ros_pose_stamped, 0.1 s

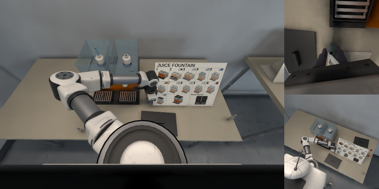R 613 -45 57, 0 1 -100, 97 25 0, 31. Base. Head 0 58. Camera 239 0 726, 53 0 -85, 0 -100 0
pose: {position: {x: 0.6135, y: -0.0454, z: 0.0568}, orientation: {x: -0.613, y: -0.790, z: -0.003, w: 0.002}}
gripper: {position: 0.0307}
base: {forward: 0.0000, left: 0.0000, turn_left: 0.000}
head: {pan: 0.000, tilt: 1.011}

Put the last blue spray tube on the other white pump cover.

pose: {position: {x: 0.6136, y: -0.0454, z: 0.0568}, orientation: {x: -0.613, y: -0.790, z: -0.003, w: 0.002}}
gripper: {position: 0.0227}
base: {forward: 0.0001, left: -0.0002, turn_left: 0.000}
head: {pan: 0.000, tilt: 1.010}
